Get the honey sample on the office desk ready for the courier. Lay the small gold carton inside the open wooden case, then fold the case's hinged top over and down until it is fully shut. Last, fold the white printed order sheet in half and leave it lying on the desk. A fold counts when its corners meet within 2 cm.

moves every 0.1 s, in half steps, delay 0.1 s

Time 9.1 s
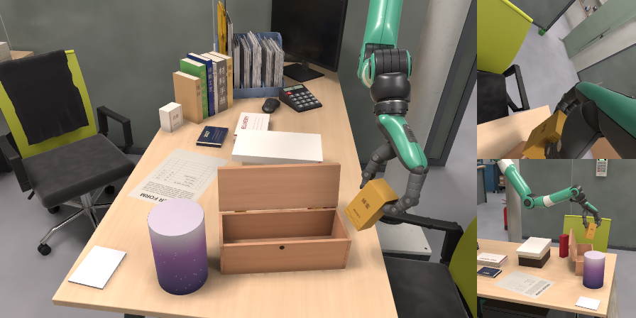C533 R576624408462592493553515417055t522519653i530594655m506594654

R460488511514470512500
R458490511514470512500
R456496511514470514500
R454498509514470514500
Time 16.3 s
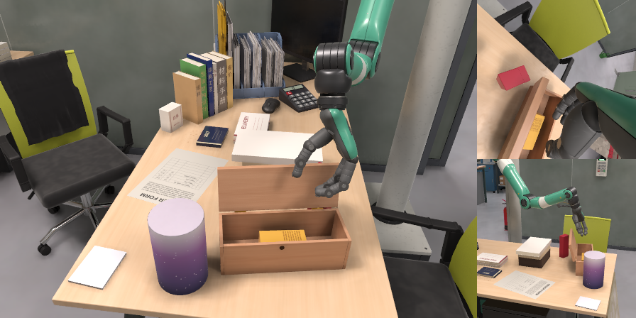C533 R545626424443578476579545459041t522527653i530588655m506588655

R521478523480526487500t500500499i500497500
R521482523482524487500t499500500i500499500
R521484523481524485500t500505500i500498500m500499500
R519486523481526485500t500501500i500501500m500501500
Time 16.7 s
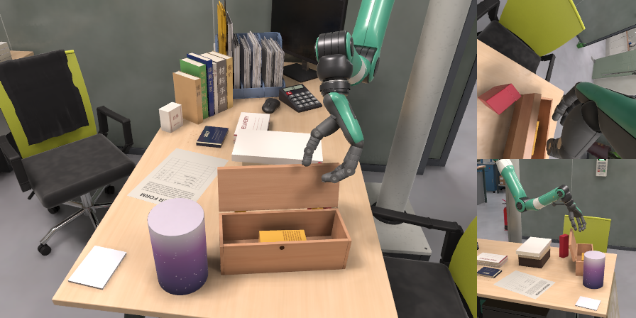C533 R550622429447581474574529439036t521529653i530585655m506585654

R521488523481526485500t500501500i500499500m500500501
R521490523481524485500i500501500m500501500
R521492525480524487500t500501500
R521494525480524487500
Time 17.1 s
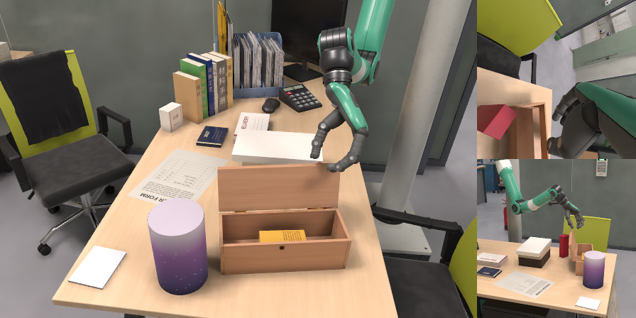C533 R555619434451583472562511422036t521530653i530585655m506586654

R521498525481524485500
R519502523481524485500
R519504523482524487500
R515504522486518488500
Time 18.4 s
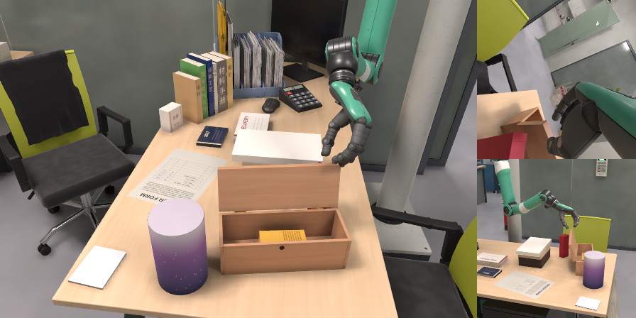C533 R560624441457584467541486410036t521530653i530585655m506586654

R493528482504498504500
R497514474510496508500
R501504468514494510500
R503498462516492509500
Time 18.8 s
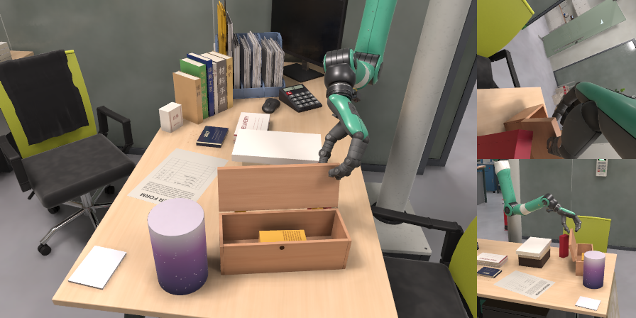C533 R559629437454584471544493410036t521530653i530585655m506586654

R504500454520492511500
R506504448523490515500
R506510444525488517500
R508514446525488515500
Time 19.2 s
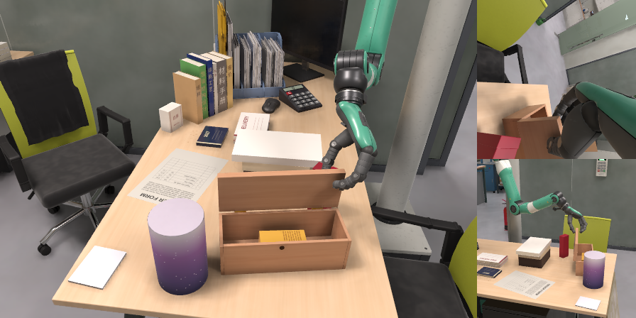C533 R559630427447583481550511414036t521530653i530585655m506586654

R508520448525488515500
R508526450525490515500
R508532454525490515500
R509534460523488515500
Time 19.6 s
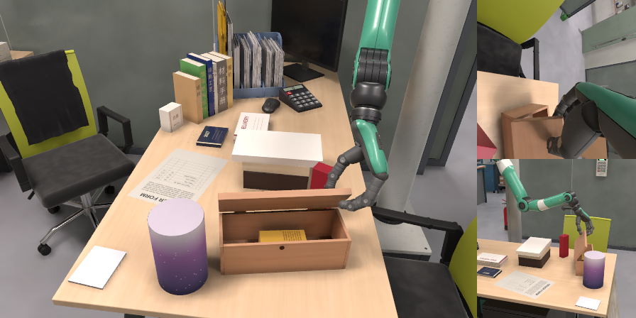C533 R561635416438578492554534423036t521530653i530585655m506586654

R509534468520488513500
R507534472518492511500
R505530480514494510500
R507526484512492508500
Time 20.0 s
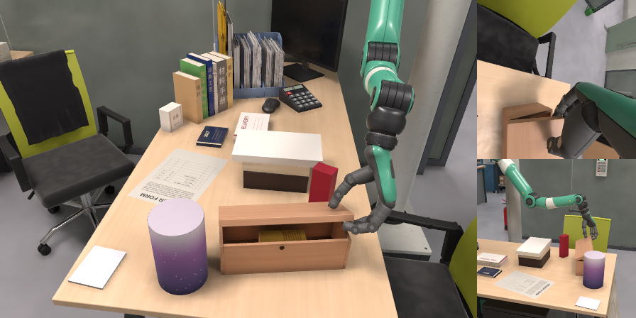C533 R562643409431572500554551433036t521530653i530586655m506586654

R510520488508494506500
R512512490504498504500
R514506492
R516502489
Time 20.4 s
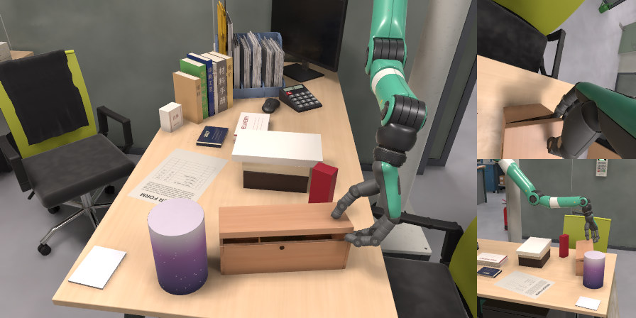C533 R564647406428569501554557438036t521530653i530585655m506586654

R516504489
R514504492i500501500
R508502496
hold
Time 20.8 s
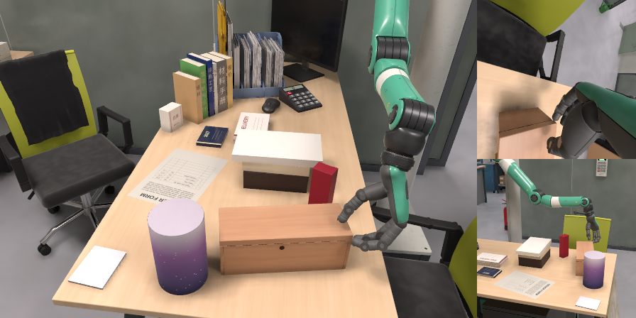C533 R567647404428569501554557438036t521530653i530585654m506586654

hold
R500500500
R502498500t500499500i500501500
R506486500
R508472502t500497500i500504500m500503500
R492458512498504496500t500492500i500509500m500509500
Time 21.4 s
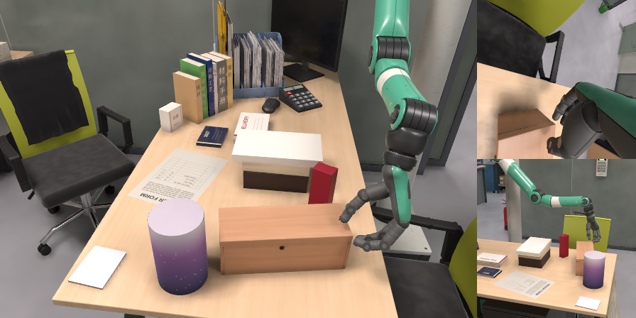C533 R568645404428569501554557438037t521529653i530587654m506586654

R471448525494510494500t500487500i500513500m500514500
R445446540492516492500t500483500i500516500m500517500
R426452548490520490500t500482500i500517500m500517500
R416462555490524490500t500482500i500517500m500517500
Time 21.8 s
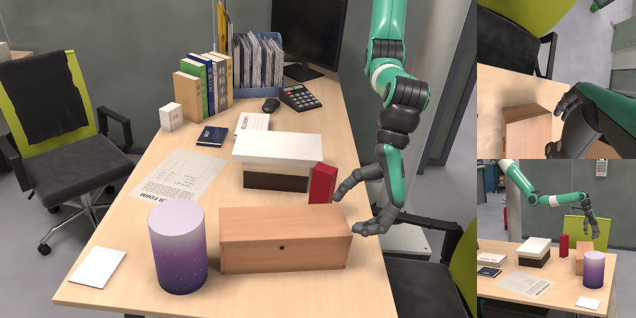C533 R560635411432573503551551431069t521514653i530603655m506603654

R414468557490524490500t500483500i500515500m500517500
R414478557490524490500t501485500i500513500m500517500
R412486559490524490500t500486499i500509500m500514500
R412494561490524490500i500505500m500508500
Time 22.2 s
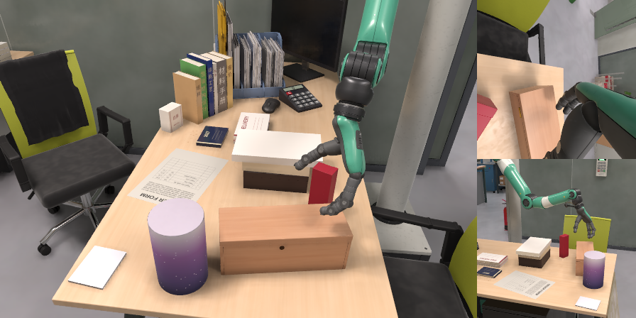C533 R542629423439579508542540419112t521492653i530623655m506625655

R412502561490522490500t500496499i500505499
R414510561492522490500
R416516561492524492500
R416522561490524492500
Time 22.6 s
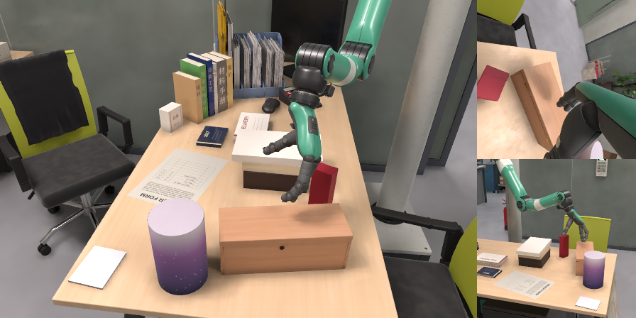C533 R522630437448584511530531409119t521486652i530629654m506630655

R418526561490522492500
R420530561490522492500
R422534561490522492500
R424538563490522492500
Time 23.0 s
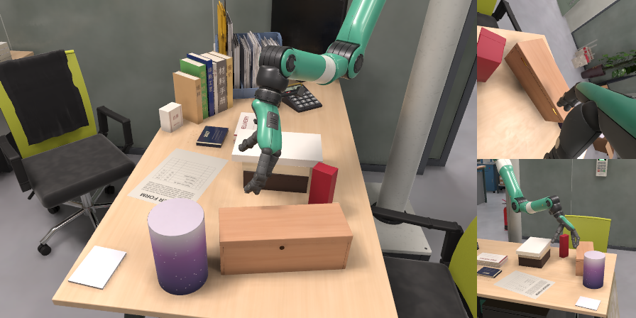C533 R505636450456589513515521403119t521486652i530629654m506630655

R424540563490522492500
R426540562490522492500
R428542562490522492500
R428544564490522492500
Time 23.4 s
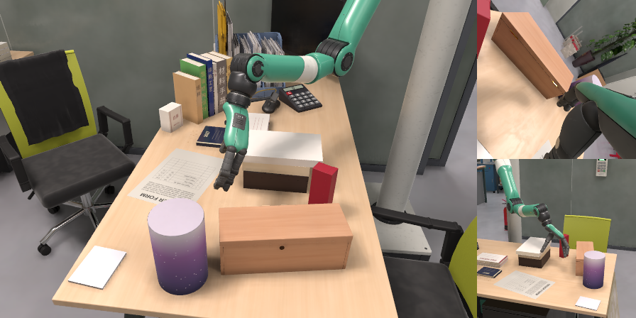C533 R488646464464593513499513401119t521486652i530629654m506630655

R430544566490522494500
R432544566490522494500
R434544566490522492500
R432542570490522492500
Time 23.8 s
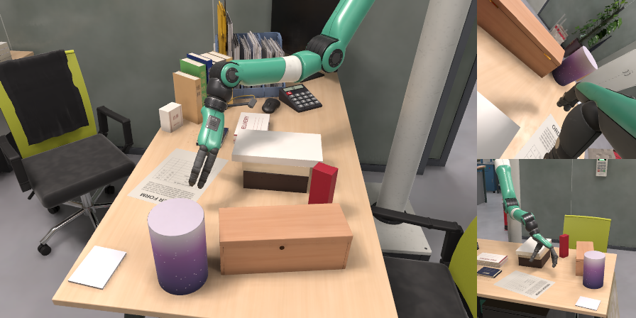C533 R473656478472595511483506402119t521486652i530629654m506630655

R434540570490522492500
R442536566490522494500
R450528558492518496500
R463520541494512496500
